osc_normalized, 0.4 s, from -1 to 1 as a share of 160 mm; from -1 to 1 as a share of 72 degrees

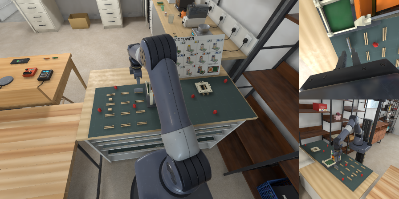R 630 69 126, -1 0 -100, -100 7 1, 18. Base. Camera 14 137 747, 58 -14 -80, -23 -97 0

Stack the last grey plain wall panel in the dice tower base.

[0.010, 0.019, -0.185, -0.003, 0.002, -0.016, 0.67, 0.000, 0.000, 0.000]
